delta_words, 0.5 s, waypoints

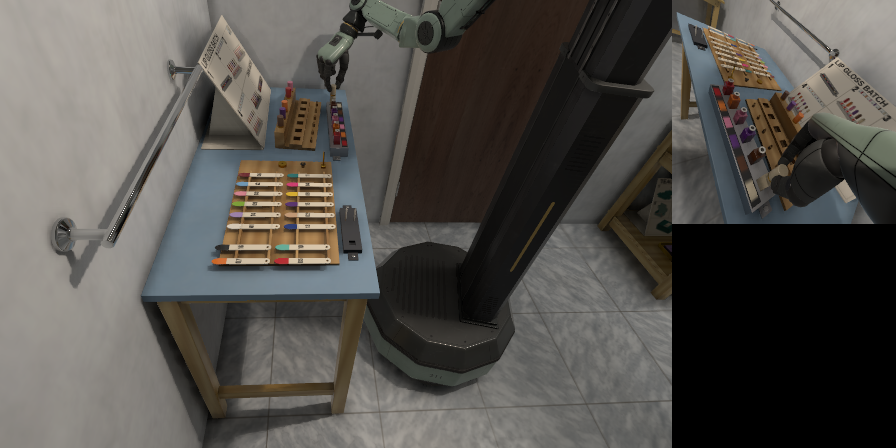R 23 551 1259, 0 100 0, -79 0 -62, 5, tips 20 38 148, 21 72 150, 8 54 76, -14 52 68. Base. Camera 1415, 4 69 72, 100 -6 0

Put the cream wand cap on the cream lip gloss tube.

R right 1 down 3 away 1 cw 39 close 5t501512497i502488496m500499500r500499501 B500500500
